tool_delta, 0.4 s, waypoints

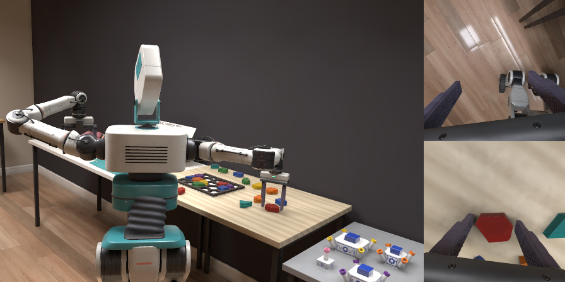R 324 629 1707, 0 100 0, -92 0 39, 80. L -623 429 1789, 0 100 0, 92 0 40, 128. Base. Camera 656, 1 19 98, 100 -5 0

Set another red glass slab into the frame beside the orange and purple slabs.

R500500494500500500482 L500500500
